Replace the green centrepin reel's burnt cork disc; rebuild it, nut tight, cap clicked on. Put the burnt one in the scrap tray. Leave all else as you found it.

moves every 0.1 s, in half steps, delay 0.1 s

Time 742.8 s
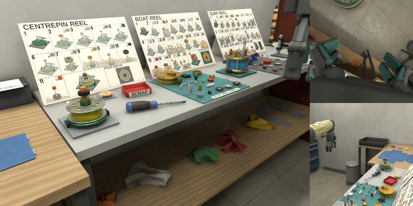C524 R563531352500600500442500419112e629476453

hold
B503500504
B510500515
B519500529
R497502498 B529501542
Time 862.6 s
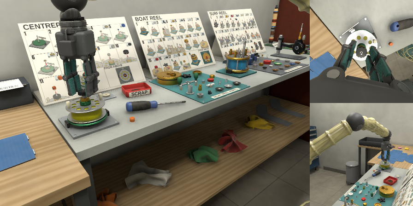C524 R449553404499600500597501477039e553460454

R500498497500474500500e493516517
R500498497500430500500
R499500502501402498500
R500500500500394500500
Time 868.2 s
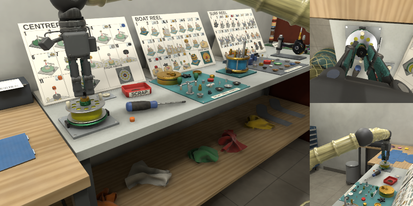C524 R449553404500600500471500596027e547482472

R500498500500606500500
R500498500500606500500
R500498500500606500500
R500498500500606500500
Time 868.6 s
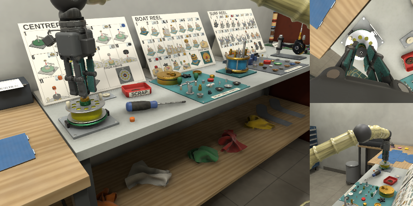C524 R449553404500600500550500587027e548477469

R500498500500606500500
R500498500500606500500
R500498500500606500500
R500498500500606500500
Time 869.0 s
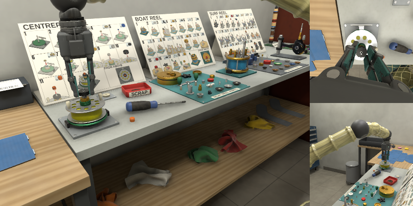C524 R449553404500600499597500523027e550470465

R500498500500578500500
R500498500503534500500
hold
R500498500500500500500
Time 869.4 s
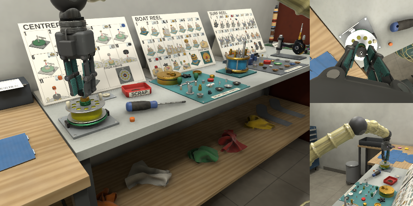C524 R449553404500600500598500478027e551466460

R500498500500500500512
hold
hold
hold
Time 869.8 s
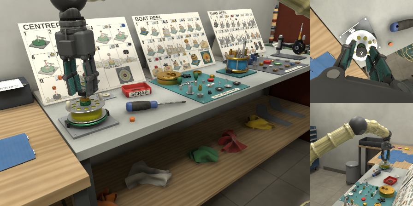C524 R449553404500600500598500478039e551466460

hold
R501500498500472500500
R501500498500428500500
R500500500500402500500
R500500500500394500500
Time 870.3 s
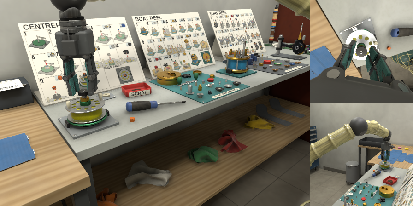C524 R449553404500600500600500504039e550468462

R500500500500396500500
R501500498498396499500
R500500500498394499500
R502500501500394500500
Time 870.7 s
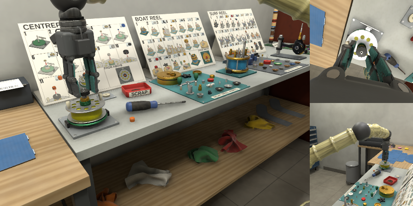C524 R449553404500600500566500575039e548475468

R501500498500396500500
R501500498500396500500
R500500500500394500500
R500500500500394500500
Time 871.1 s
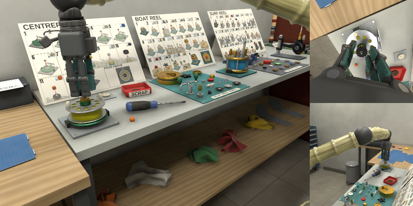C524 R449553404500600500492500600039e547481471

R500500500500398500500
R500500500500400500500
R500500500500400500500
R500500500500400500500
